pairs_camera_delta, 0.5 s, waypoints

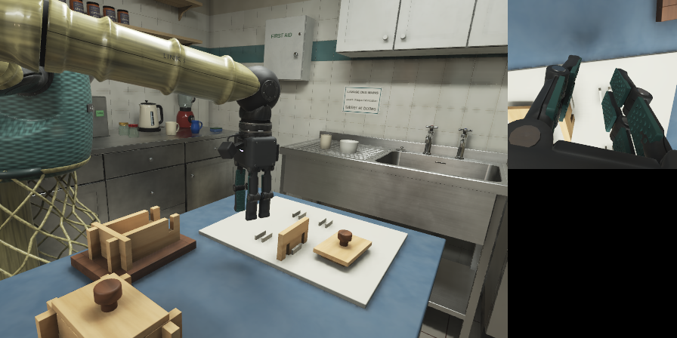R -4 76 615, -4 97 25, -49 -24 84, 38. Base. Camera 349, 4 -97 -25

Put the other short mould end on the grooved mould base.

position x=+97 y=+7 z=+26 rotation rx=+0.9 ry=-22.5 rz=-6.4 | base forward=+0 left=+0 turn_left=+0.0
